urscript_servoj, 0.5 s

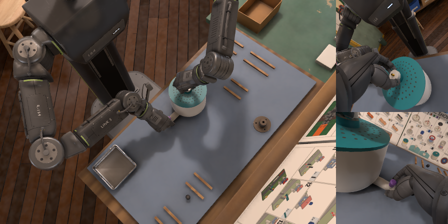R joints 76 40 -103 127 26 -66 110, 440 -29 879, 0 34 -94, 100 -1 0, 9, tips 12 25 104, 13 55 105, 6 37 53, -9 36 47, -18 35 42. L joints 104 31 -109 90 139 -80 -97, 441 77 1000, 0 0 -100, 83 56 0, 21, tips 13 -21 104, 20 -55 105, 5 -55 105, -8 -36 47, -18 -35 43. Torso joints 714. Base. Camera 775 -229 1904, -33 20 -92, 72 69 -11
servoj([1.3237, 0.6950, -1.7960, 2.2131, 0.4616, -1.1588, 1.9227]) # right
rq_move(227) # right
set_thumb([0.012, 0.025, 0.104]) # right
set_index([0.013, 0.055, 0.105]) # right
set_middle([0.006, 0.037, 0.053]) # right
set_ring([-0.009, 0.036, 0.047]) # right
set_little([-0.018, 0.035, 0.042]) # right
servoj([1.8111, 0.5389, -1.9013, 1.5777, 2.4342, -1.4002, -1.6855]) # left
rq_move(188) # left
set_thumb([0.013, -0.021, 0.104]) # left
set_index([0.020, -0.055, 0.105]) # left
set_middle([0.005, -0.055, 0.105]) # left
set_ring([-0.008, -0.036, 0.047]) # left
set_little([-0.018, -0.035, 0.043]) # left
set_torso([0.714])
set_base([0.000, 0.000, 0.0000])

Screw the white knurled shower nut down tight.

servoj([1.3231, 0.6939, -1.7961, 2.2115, 0.4612, -1.1580, 1.9225]) # right
rq_move(255) # right
set_thumb([0.012, 0.039, 0.100]) # right
set_index([0.015, 0.040, 0.101]) # right
set_ring([-0.009, 0.036, 0.046]) # right
set_little([-0.018, 0.035, 0.043]) # right
servoj([1.8470, 0.5300, -1.9539, 1.5778, 2.4684, -1.3802, -1.7148]) # left
rq_move(176) # left
set_thumb([0.013, -0.019, 0.104]) # left
set_index([0.020, -0.057, 0.105]) # left
set_middle([0.005, -0.058, 0.105]) # left
set_ring([-0.009, -0.036, 0.047]) # left
set_little([-0.018, -0.034, 0.044]) # left
set_base([0.000, 0.000, -0.0001])
